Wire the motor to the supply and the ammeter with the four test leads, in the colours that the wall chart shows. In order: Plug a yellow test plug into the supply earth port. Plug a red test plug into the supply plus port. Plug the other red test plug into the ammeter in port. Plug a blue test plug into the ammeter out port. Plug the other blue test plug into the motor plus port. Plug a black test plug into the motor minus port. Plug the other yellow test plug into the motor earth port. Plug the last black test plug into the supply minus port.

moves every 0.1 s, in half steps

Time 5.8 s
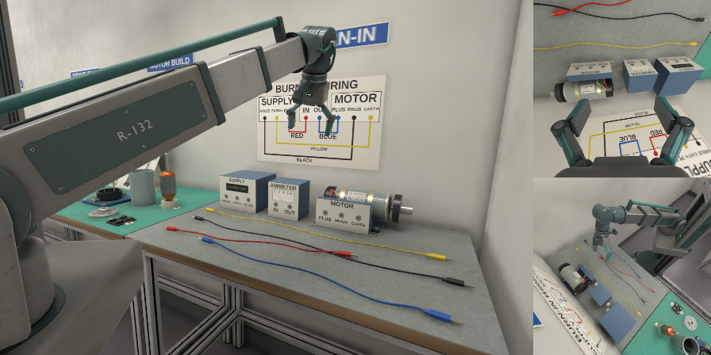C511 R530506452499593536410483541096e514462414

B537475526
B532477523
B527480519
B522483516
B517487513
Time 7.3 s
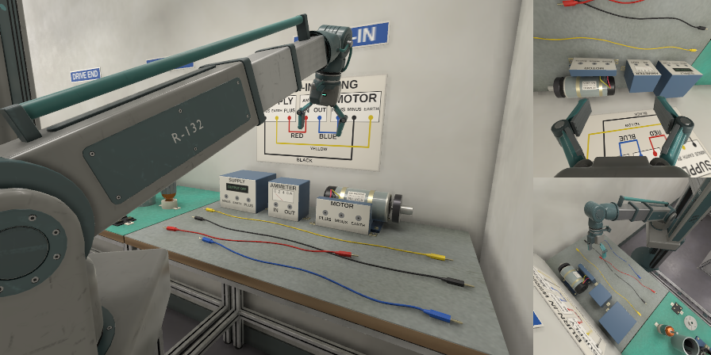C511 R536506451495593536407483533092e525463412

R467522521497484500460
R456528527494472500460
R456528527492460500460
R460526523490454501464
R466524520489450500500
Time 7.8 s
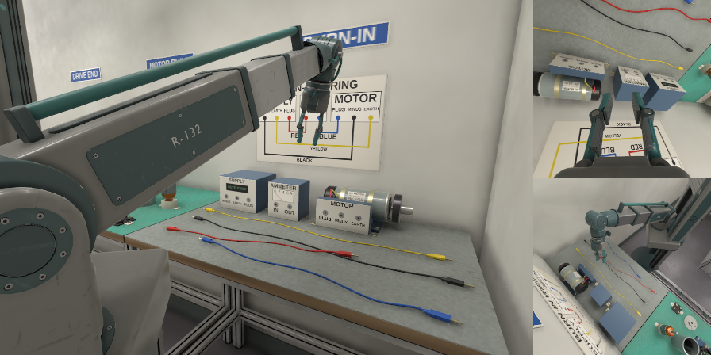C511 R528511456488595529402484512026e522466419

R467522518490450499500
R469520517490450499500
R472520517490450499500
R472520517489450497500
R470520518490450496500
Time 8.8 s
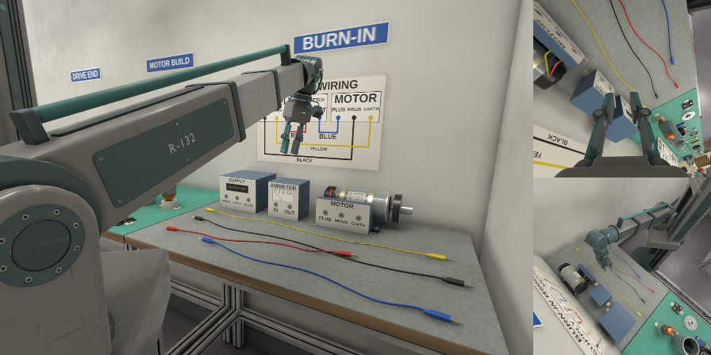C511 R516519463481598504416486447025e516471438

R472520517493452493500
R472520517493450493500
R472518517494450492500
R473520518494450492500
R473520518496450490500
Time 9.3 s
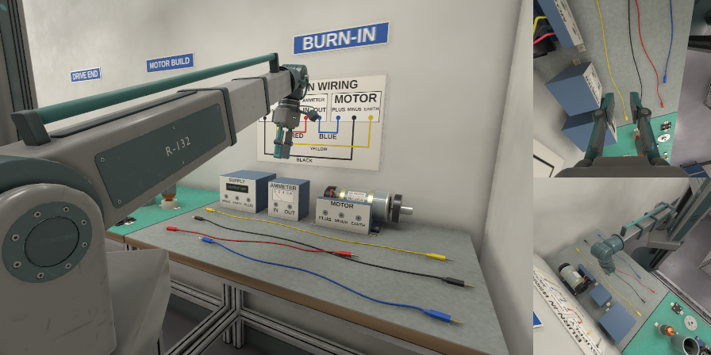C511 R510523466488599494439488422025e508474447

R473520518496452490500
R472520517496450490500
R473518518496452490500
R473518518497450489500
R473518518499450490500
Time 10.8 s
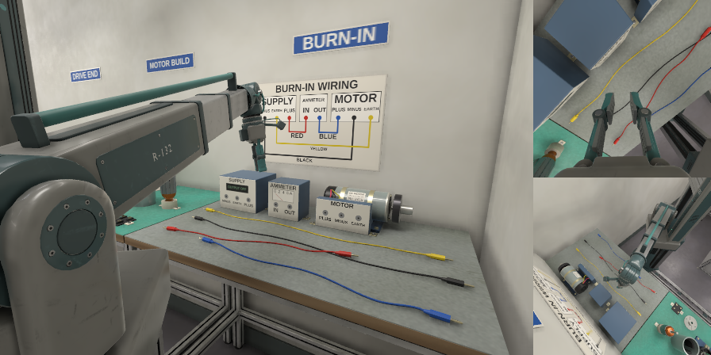C511 R494535477518598498536491407025e479484455

R472520520506450492500
R472520520507450493500
R473520521507450493500
R472520520507450493500
R472518520510452493500
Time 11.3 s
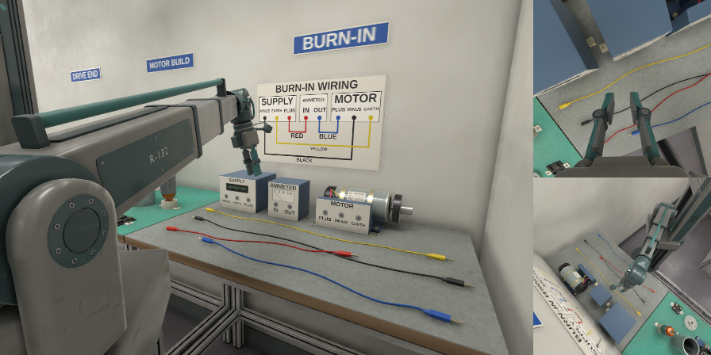C511 R488540481522597509565492425025e472489452

R470518521510452493500
R472518520510452496500
R470520521510450496500
R470520521510450496500
R470520521510450496500
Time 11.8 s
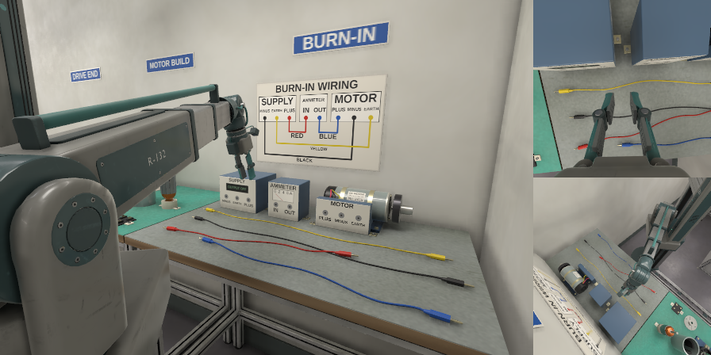C511 R482543485520595523587494451025e467493448

R470520518511450497500
R470518518510450499500
R470518518510450499500
R470518521511450500500
R470520521511450500500
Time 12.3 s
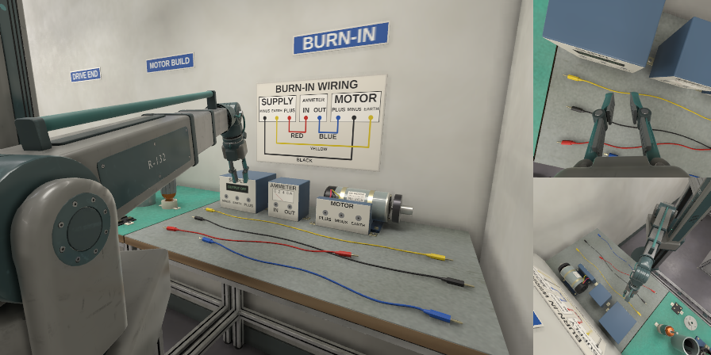C511 R476547489510593536599495484025e466498445

R470520521510452501500
R470518518510452501500
R469518520511450503500
R469518520511450503500
R469520520510450504500
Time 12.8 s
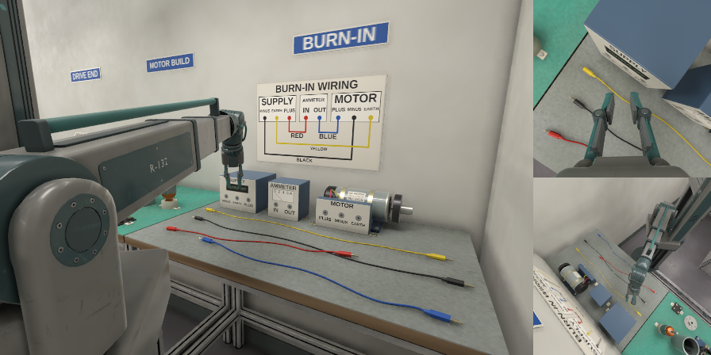C511 R469551493495590543598497518025e468502444

R469520520510450504500
R470520518508450506500
R469518517510450507500
R469518517510452507500
R469518517508452508500
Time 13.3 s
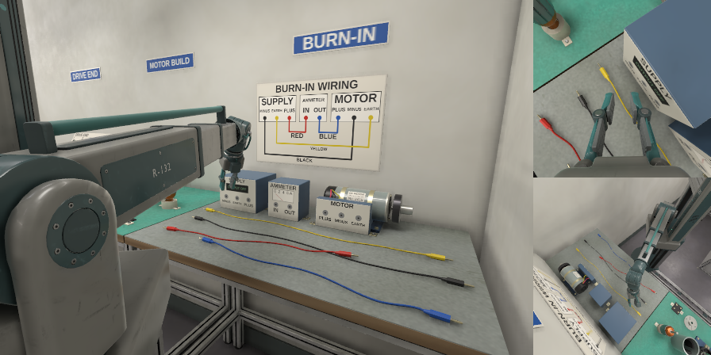C511 R463555497476587544586498551025e471507447

R469518517507450507500
R470518518507450507500
R467520518506450508500
R465522521506450508500
R460526523504452510500
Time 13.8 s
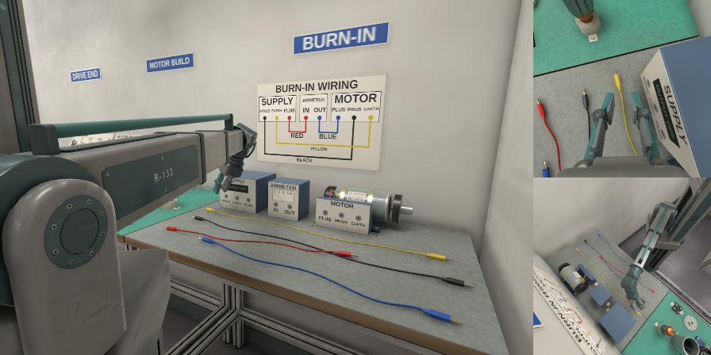C511 R456559501457583536563499577025e475512455

R455528528506460508500
R453530527504470507500
R465524521501480504500
hold
hold
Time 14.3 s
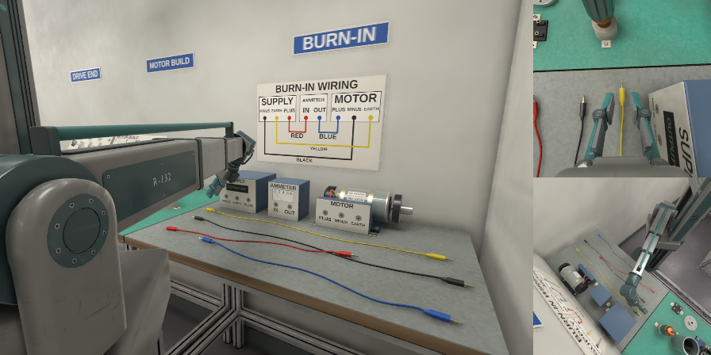C511 R449564505448581529549500587025e474518464

R499500501500500500500
hold
hold
R494516503
R489532506
R484548507
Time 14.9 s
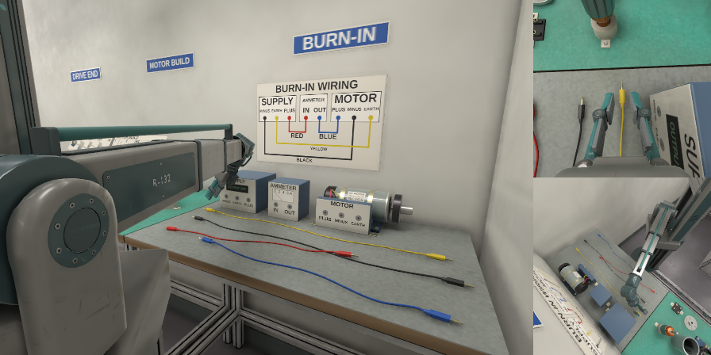C511 R448567506449581529549500587025e473520464

R486552508
R490548504
R494540503
R497526500
hold
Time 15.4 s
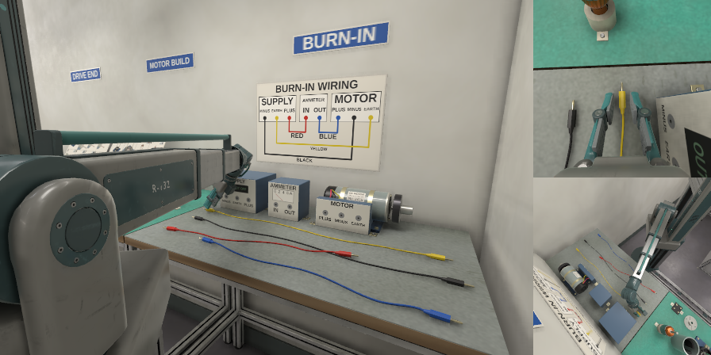C511 R446575506448581529549500587025e471528465

R500504500
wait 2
R500502500
R500506500
R500512500
R500514500
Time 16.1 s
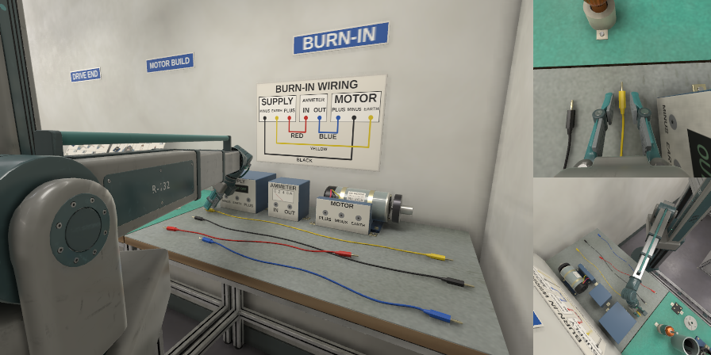C511 R446576506449581529549500587025e471529465

R500516500
R500516500
R500516500
R500516500
R500500500
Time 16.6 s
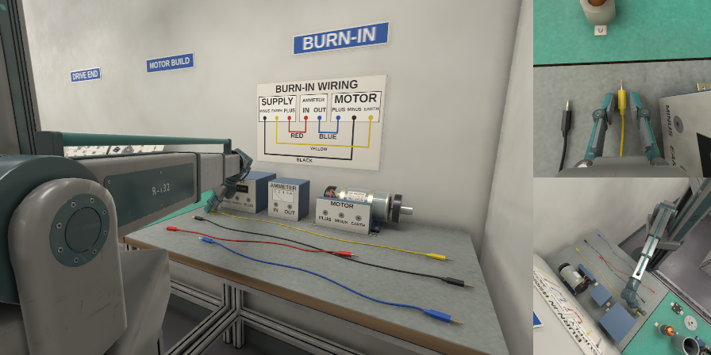C511 R446579506448581529549500587025e471531465

hold
hold
hold
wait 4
R500498500500500500490
R500498500500500500490
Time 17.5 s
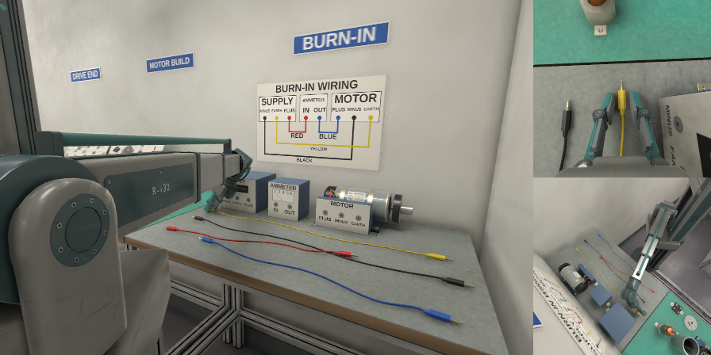C511 R446579506449581529549500587025e471531465

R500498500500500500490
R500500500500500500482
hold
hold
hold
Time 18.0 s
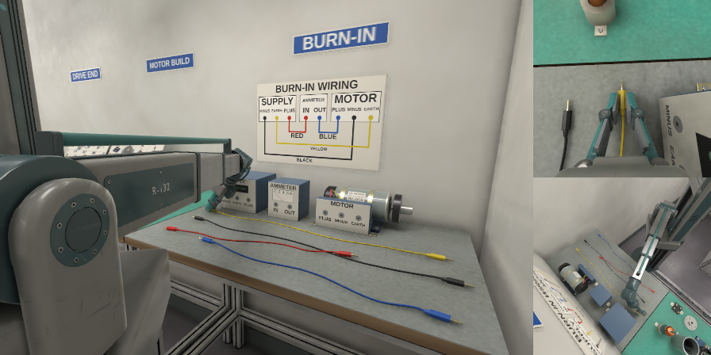C511 R446578506449581529549500587011e471531465

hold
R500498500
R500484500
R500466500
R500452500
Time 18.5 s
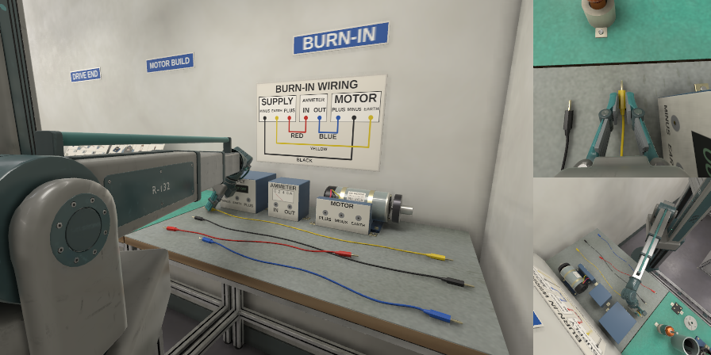C511 R446576506449581529549500587011e471529465

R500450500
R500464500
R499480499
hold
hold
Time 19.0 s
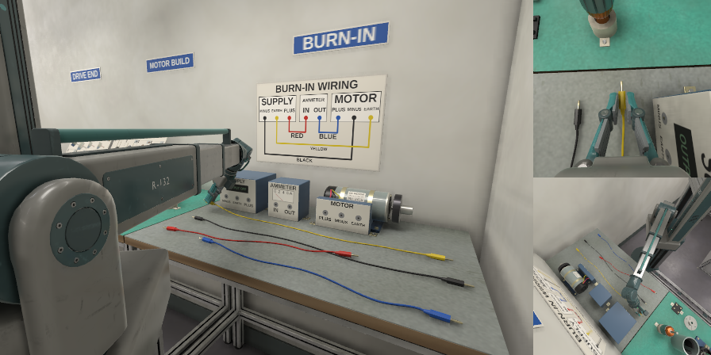C511 R446570506449581529549500587011e471523465

hold
hold
R501516501
R501530501
R501540501
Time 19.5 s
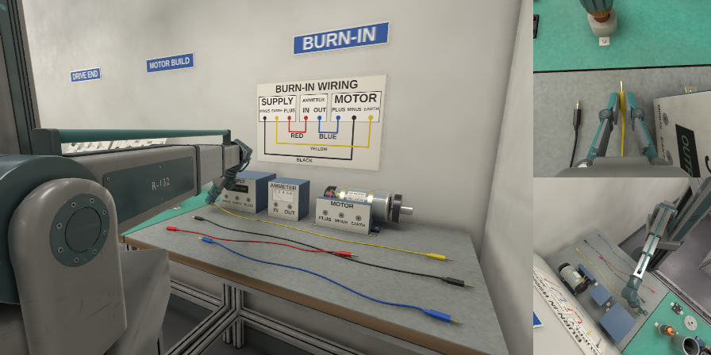C511 R446571506449581529549500587011e471525465

R500540500500500500510
R500528500
hold
hold
hold
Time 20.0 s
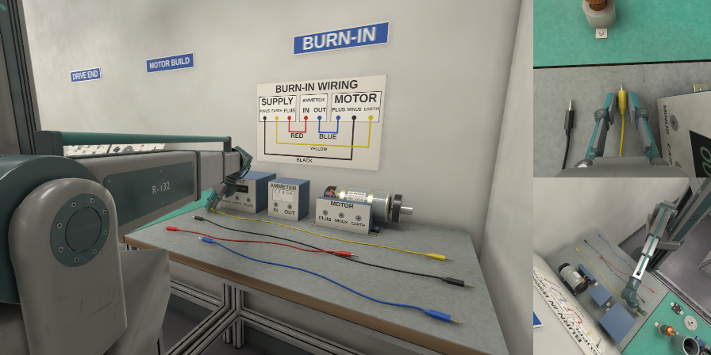C511 R446577506448581529549500587021e471529465

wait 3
R500506500
R501512501500500500479
R501512501
R501508501
hold
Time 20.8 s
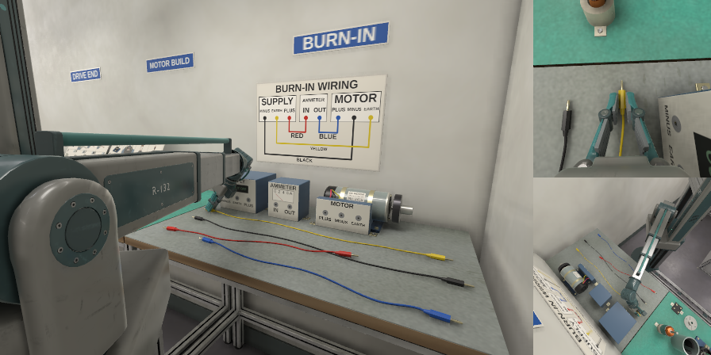C511 R446578506448581529549500587012e472531465

hold
hold
R500500500
R500488500
R500472500
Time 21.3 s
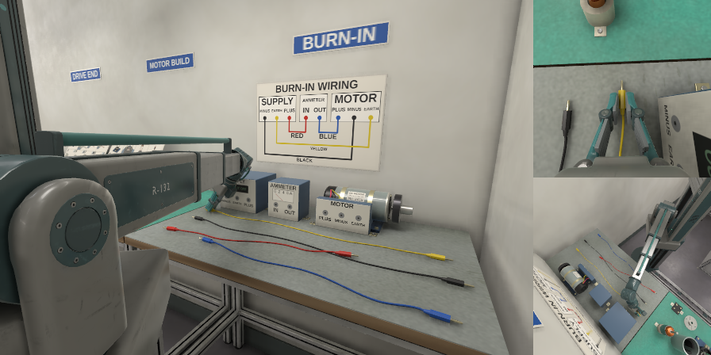C511 R447578507448581529549500587011e472530465

R500454500
R500448500
R500460500
hold
hold
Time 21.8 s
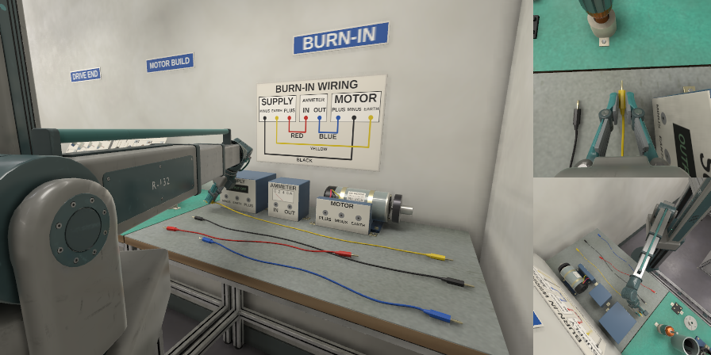C511 R447570506449581529549500587011e472523465

hold
hold
R503488497500514500500
R506476494500528500500
R508470492500542500500
R507472490500548500500
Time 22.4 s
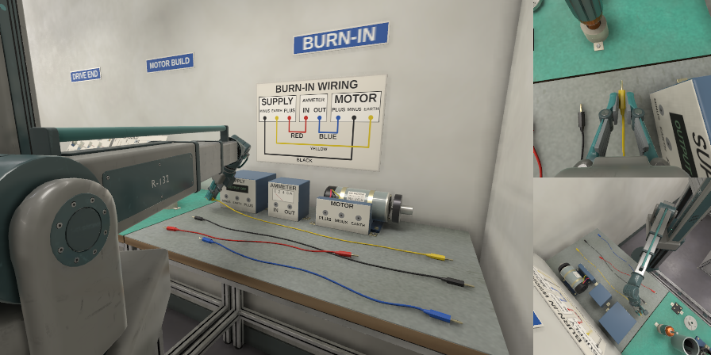C511 R447566506454581536562500579011e470521461

R510476490500550500500
R508478489500552500500
R511478489500552500500
R513480487500552500500
R514482486501550499500
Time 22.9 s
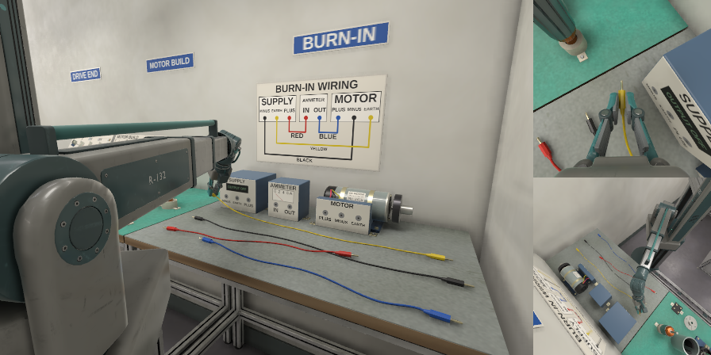C511 R450562503469581550586500552011e464517451

R514484483501550499500
R514486480501550499500
R516488479500552500500
R517492480500552500500
R517494480500552500500
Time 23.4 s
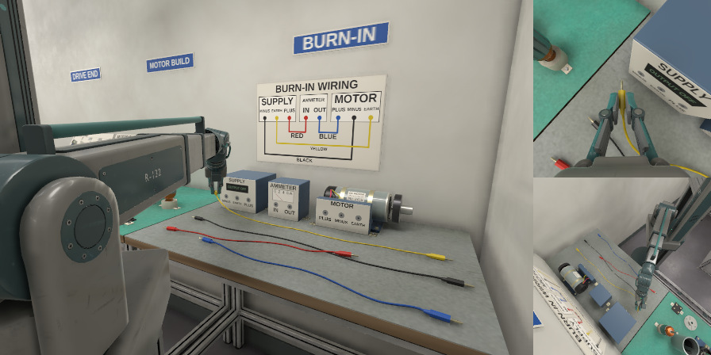C511 R453560500489581558598500518011e457515442

R516496479500552500500
R517498477500552500500
R520502477500552500500
R520504480500552500500
R521508484500552500500
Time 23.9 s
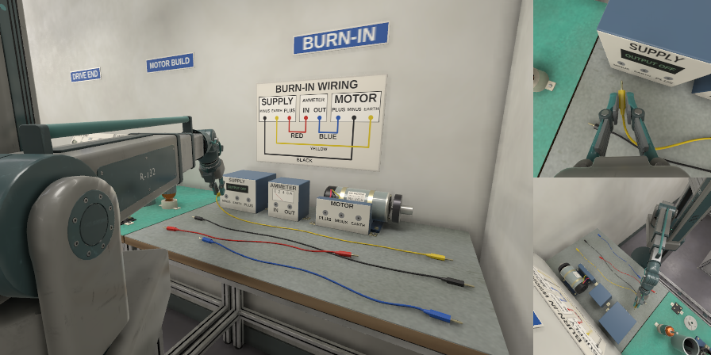C511 R457560495510581558598500482011e450514438

R523512489500552500500
R523520494501550499500
R525526503501546499500
R527534513500534500500
R524538521
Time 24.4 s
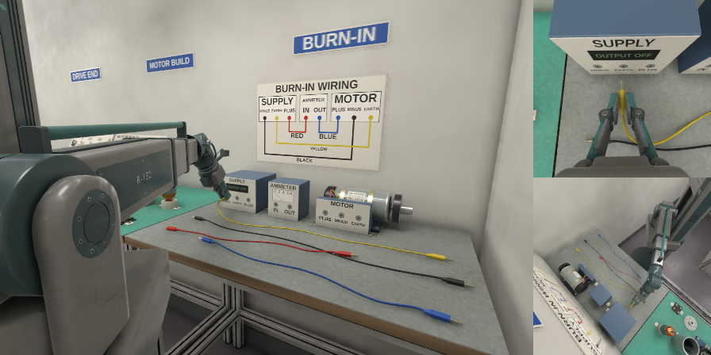C511 R462564495528581552588500453011e445518440

R516530518
R508518511
hold
hold
hold
R504498504
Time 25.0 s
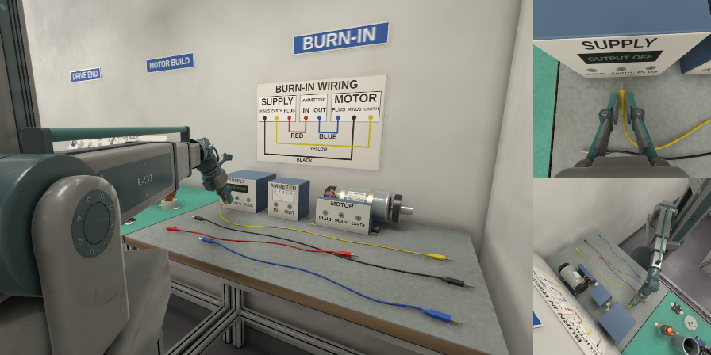C511 R463568497529581552587500451011e446521443

R507496510
R511496517
R514498523
R516500527
R517500531
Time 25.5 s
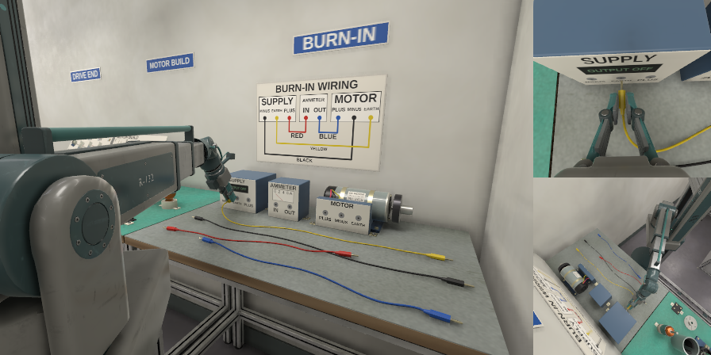C511 R466567501529581552587500451011e448521446

R517500531
R517500531
R518500530
R517500528
R514500525
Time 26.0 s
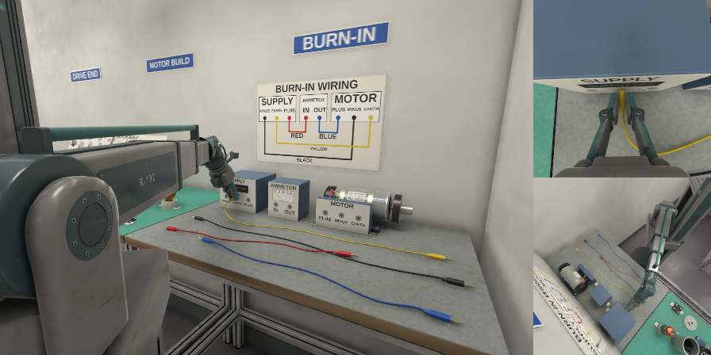C511 R468567506528582551587500451011e451520452

hold
R510500518
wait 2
R506500508
R500500500
R500500497
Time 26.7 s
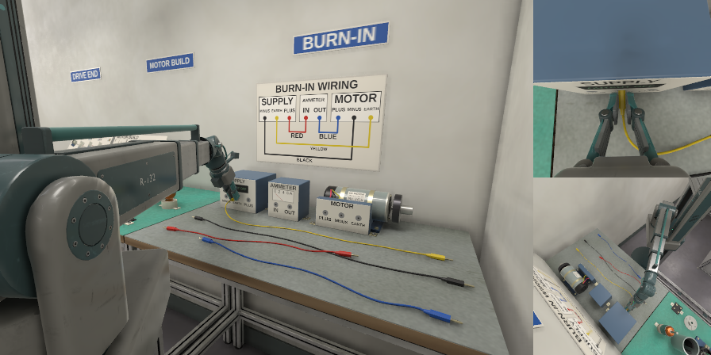C511 R468567506528582550587500451011e451520452

hold
hold
R501500499501500499514
hold
hold
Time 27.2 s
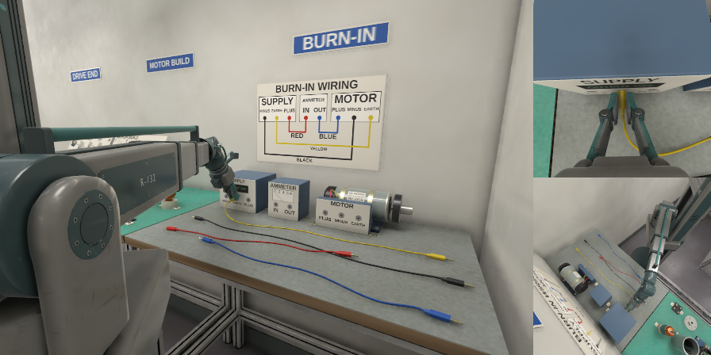C511 R468567506528581552588500452013e451521451

hold
hold
hold
R497496497
R492482486
